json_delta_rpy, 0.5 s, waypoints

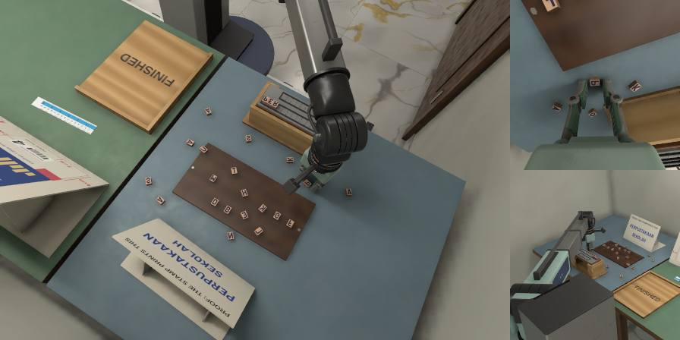R 624 -653 21, 0 0 -100, -96 29 0, 26. Camera 603 -979 743, -13 36 -92, 86 50 7

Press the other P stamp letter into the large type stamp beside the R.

{"arm": {"position": {"x": 0.0, "y": 0.0, "z": -1.4}, "grip": 0.00}}
